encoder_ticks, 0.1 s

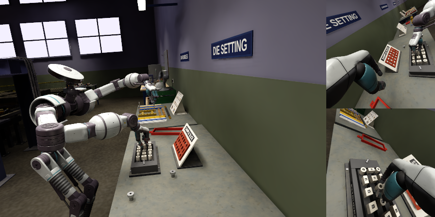R joints 113 54 -91 114 86 -47 -2, 678 -97 957, 3 4 -100, 48 88 4, 7, tips 22 39 153, 23 78 155, 9 55 78. L joints 150 74 -109 113 105 -49 -3, 685 296 1186, 15 -13 -98, -74 64 -20, 9, tips 21 -37 153, 24 -79 154, 9 -54 92. Torso joints 432. Base. Camera 1060 -1370 1497, -17 96 -22, 98 16 -8
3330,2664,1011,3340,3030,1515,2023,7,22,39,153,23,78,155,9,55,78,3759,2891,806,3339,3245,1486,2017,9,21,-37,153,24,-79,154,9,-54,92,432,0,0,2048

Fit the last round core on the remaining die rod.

3322,2663,1009,3339,3022,1522,2022,0,23,52,150,25,65,151,9,55,78,3759,2890,806,3339,3245,1486,2018,9,21,-38,153,24,-79,154,9,-55,93,432,0,0,2048
